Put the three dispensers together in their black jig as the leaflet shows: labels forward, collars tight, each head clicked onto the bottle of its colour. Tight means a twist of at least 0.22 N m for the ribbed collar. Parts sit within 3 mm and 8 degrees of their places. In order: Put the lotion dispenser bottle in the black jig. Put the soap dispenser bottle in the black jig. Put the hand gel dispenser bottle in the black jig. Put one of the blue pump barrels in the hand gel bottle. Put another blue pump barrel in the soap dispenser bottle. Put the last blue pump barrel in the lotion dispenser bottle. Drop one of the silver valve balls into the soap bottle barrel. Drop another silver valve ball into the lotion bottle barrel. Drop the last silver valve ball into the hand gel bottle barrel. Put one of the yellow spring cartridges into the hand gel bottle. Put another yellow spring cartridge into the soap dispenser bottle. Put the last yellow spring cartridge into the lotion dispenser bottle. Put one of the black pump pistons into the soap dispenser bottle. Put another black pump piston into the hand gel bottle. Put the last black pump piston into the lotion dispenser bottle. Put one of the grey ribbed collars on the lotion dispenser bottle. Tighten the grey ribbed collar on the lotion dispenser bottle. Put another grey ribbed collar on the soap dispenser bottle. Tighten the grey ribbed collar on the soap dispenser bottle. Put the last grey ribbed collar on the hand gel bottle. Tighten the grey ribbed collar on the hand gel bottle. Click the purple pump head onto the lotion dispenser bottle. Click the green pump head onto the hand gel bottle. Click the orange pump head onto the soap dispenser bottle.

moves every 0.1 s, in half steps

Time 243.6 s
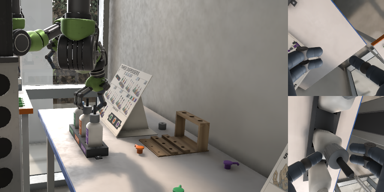C512 R445582570472591471434460437047t500467630i512531631m488531630e451517489 L397553658500600500410500544045t500532630i512469631m488469631e373518576

R500498500503366500500t500503500i500496500m500497500
R501500499503402500500t500505500i500495500m500495500
R501502499501446501500t500505500i500495500m500495500
R500502497500480500500t500505500i500495500m500495500
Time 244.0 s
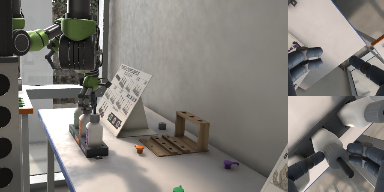C512 R446582570494592461484460410037t500472630i512526631m488527630e451518490 L397553658500600500410500544045t500532630i512469631m488469631e373518576

Rt500505500i500495500m500495500
R500500497t500505500i500495500m500495500
Rt500499500i500498500m500501500
Rt500505497i500497498m500497498
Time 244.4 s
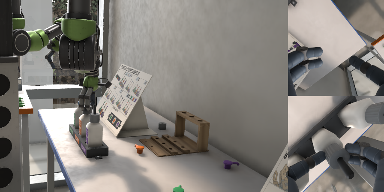C512 R446582570495592461485460409033t500474630i512523631m488525631e451518490 L397553658500600500410500544045t500532630i512469631m488469631e373518576

Rt500510495i500494497m500493497
R500500497500520500500t500514493i500491496m500490496
R500500497500564500500i500491496
R500502497500606500500i500490496m500490496
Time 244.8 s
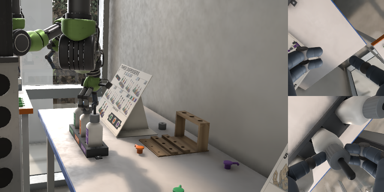C512 R446582570486592463467460415030t500476628i512522630m488524630e451518490 L397553658500600500410500544045t500532630i512469631m488469631e373518576

R498502496500632500500
R500502497500640500500
R500500497500642500500
R500500497500642500500
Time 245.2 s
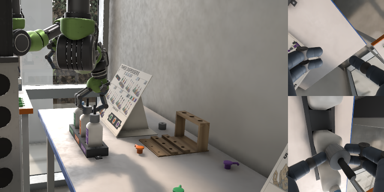C512 R445582570463592484415460466029t500477628i512522630m488524630e450517487 L397553658500600500410500544045t500532630i512469631m488469631e373518576

R500500497499644499500
R500500497499644499500
R500500500500644500500
R500500500500642500500
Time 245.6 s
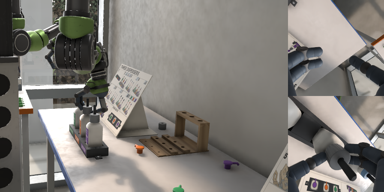C512 R445582571464592517418460541029t500477628i512522630m488524630e450517483 L397553657500600500410500544045t500532630i512469631m488469631e373518576

R501500499500642500500
R500500497500642500500
R500500497500642500500
R500500497499642501500
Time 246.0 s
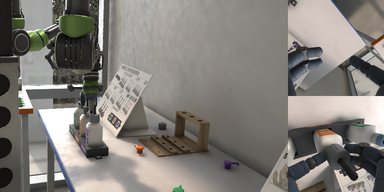C512 R446582571489592538475460588029t500477628i512522630m488524630e451516480 L397553657500600500410500544045t500532630i512469631m488469631e373518576

R500500497499642501500
R500500497499644501500
R500500497500644500500t500511496
R500500497501644501500
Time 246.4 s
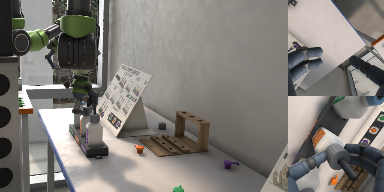C512 R446582571521592533549460578029t500476628i512522630m488524630e452516480 L397553658500600500410500544045t500532630i512469631m488469631e373518576

R500500497501644501500
R500500497501644501500
R501502499501644501500
R500502500503644500500
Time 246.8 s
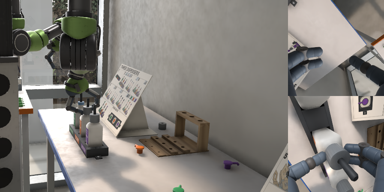C512 R447583571539592507591461515029t500476628i512522630m488524630e452517484 L397553658500600500410500544045t500532630i512469631m488469631e373518576

R500502500501642499500
R500500500501622499500t500506498i500494498m500494498
R500498500503578500500t500501500i500499500m500499500
R501498499503516500500t500499500i500501500m500501500
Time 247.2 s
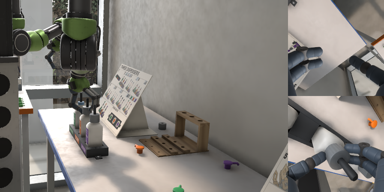C512 R446582570535592483582461459031t500475629i512523631m488525631e452517487 L397553658500600500410500544045t500532630i512469631m488469631e373518576

R501498496501446499500t500498500i500503500m500503500
R501498496501396499500t500497500i500504500m500504500
R500498497501370499500t500494500i500507499m500506499
R499498499500360500500t500493501i500506500
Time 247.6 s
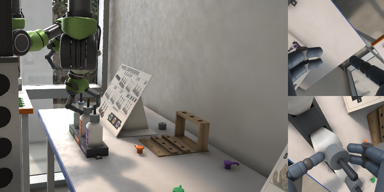C512 R447582570540592505591460510041t500471629i512528630m488529630e452517484 L397553657500600500410500544045t500532630i512469631m488469631e373518576

R497498497500358500500m500503500
R499498499499358501500t500498500
R499498499499358501500
R500500497500358500500t500501500
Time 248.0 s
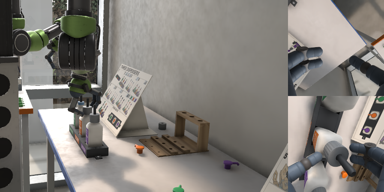C512 R447582571522592533554460574047t500467629i512531631m488531631e452516481 L397553657500600500410500544045t500532630i512469631m488469631e373518576

R497500497500356500500
R497500497499356499500
R497498497499358499500
R500500497499358499500
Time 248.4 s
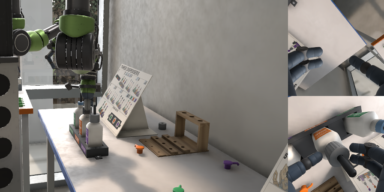C512 R446582571490592539481460590046t500468629i512531631m488531631e451516480 L397553657500600500410500544045t500532630i512469631m488469631e373518576

R500500497499358499500
R500500497499356499500
R497498497500356500500
R498498496500358500500
